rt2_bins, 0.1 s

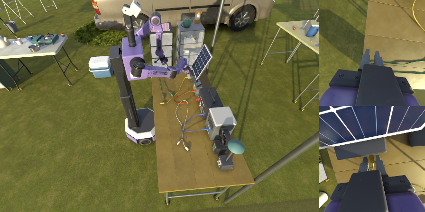R 600 52 52, 38 -2 -93, -7 -100 0, 24. L 379 204 102, 38 -5 -93, -13 -99 0, 17. Base. Camera 116 -1278 1154, 6 66 -75, 99 -15 -4

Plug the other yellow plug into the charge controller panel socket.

0 123 127 137 128 128 132 191 128 128 128 128 128 128 210 128 128 128
